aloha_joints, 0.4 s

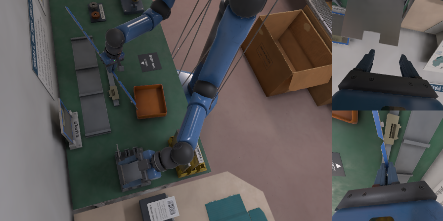R joints -33 21 88 -8 -103 104, 515 28 105, 15 -6 -99, 95 29 13, 9. L joints 48 21 89 47 -71 -52, 593 551 222, 86 -7 -50, 8 100 0, 70. Torso joints 702. Base. Camera 600 696 1082, -24 -35 -90, -93 35 12
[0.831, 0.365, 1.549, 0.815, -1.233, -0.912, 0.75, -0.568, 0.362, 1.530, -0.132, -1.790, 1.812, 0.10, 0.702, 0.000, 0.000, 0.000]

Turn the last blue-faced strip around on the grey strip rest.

[0.833, 0.365, 1.550, 0.817, -1.233, -0.913, 0.75, -0.469, 0.636, 0.947, -0.022, -1.564, 2.056, 0.00, 0.702, 0.000, 0.000, 0.000]
